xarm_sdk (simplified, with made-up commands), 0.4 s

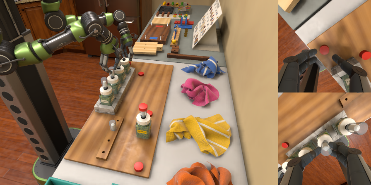R 406 40 173, -1 -4 -100, -50 -86 4, 16, tips 0 -15 143, 12 18 145, -12 18 145. L 381 350 68, 0 0 -100, 77 -64 0, 39, tips 0 28 145, 12 -28 147, -12 -27 146. Base. Camera 740 -679 650, -21 75 -63, 97 25 -3
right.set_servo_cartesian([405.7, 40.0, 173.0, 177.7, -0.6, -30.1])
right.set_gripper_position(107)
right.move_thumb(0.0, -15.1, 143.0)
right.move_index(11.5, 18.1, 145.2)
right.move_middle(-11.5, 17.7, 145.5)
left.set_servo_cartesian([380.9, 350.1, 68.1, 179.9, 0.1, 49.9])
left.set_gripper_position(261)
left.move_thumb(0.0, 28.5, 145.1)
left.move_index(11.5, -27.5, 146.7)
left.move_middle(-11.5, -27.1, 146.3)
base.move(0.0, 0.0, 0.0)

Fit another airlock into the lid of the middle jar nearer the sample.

right.set_servo_cartesian([405.0, 39.2, 178.9, 177.3, -0.1, -31.6])
right.set_gripper_position(7)
right.move_thumb(0.0, 5.6, 133.4)
right.move_index(11.5, -1.4, 139.0)
right.move_middle(-11.5, -1.6, 138.1)
left.set_servo_cartesian([382.3, 350.6, 67.7, 180.0, 0.1, 50.0])
left.set_gripper_position(262)
left.move_thumb(0.0, 27.8, 145.2)
left.move_index(11.5, -27.2, 146.6)
left.move_middle(-11.5, -26.9, 147.0)
base.move(0.0, 0.1, 0.0)
